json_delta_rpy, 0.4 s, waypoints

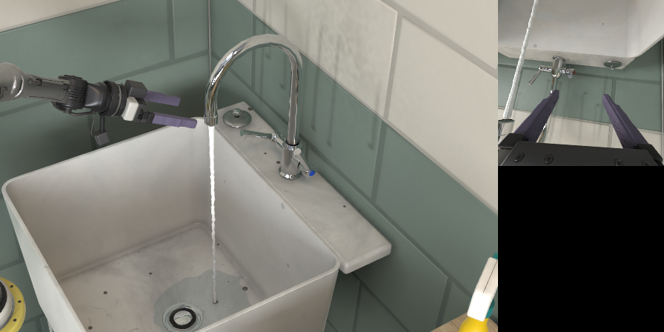R 482 -234 459, 55 -71 -44, 78 63 -5, 80. Camera -808 -676 1443, 75 17 -64, 24 -97 1

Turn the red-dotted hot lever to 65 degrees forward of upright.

{"done": true}
